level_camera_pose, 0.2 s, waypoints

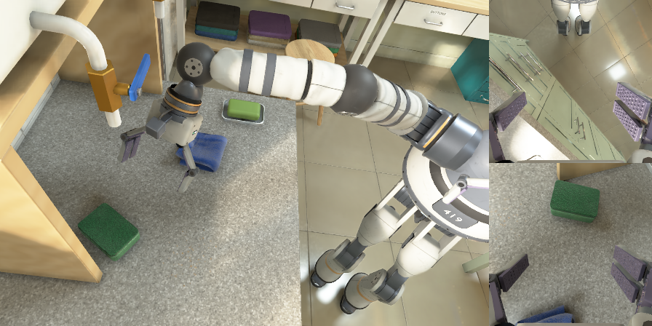R -101 547 351, -31 86 -41, -89 -11 45, 116. L 460 434 227, 0 100 0, 75 0 -66, 120. Camera 613, 11 81 58, 99 -14 0
R475637338469586459411489545116 L615609307500600500575500434120

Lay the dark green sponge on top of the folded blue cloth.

R469635327459572443416494553118
